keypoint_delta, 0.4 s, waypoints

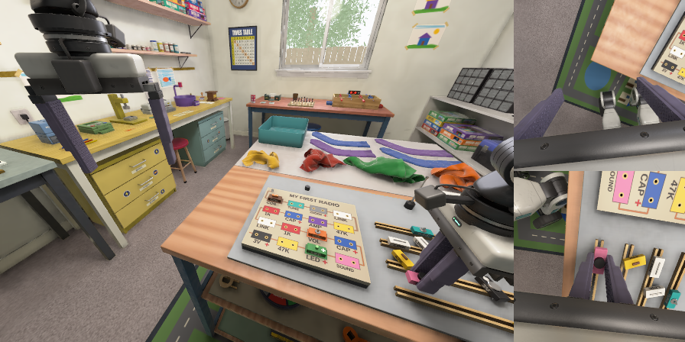R 325 354 172, 0 100 0, 32 0 95, 19. L -236 153 284, 0 100 0, 97 0 22, 128. Base. Camera 431, 0 53 85, 100 0 0

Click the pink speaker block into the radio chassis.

R422489543506500517494500481 L500500500 B500500500
